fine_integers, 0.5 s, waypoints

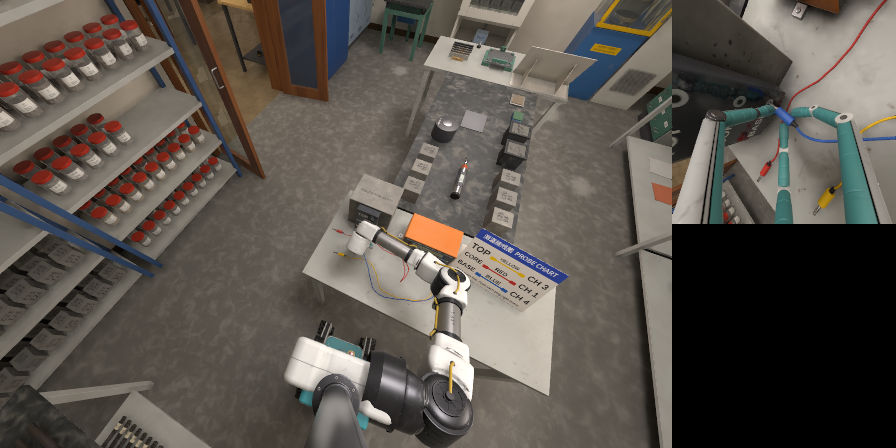R 619 54 60, 57 -6 -82, -82 9 -57, 25, tips 0 -23 199, 15 11 199, -13 8 199. Base. Camera 40 17 1195, 46 16 -87, 33 -94 0
61881,5394,6000,-17796,19857,-6198,2532,0,-2291,19939,1490,1144,19926,-1345,765,19867,0,0,0

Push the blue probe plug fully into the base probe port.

57849,5965,5769,-17565,20118,-6225,3047,0,-2191,19939,1790,1144,19926,-1845,1065,19867,8,9,1
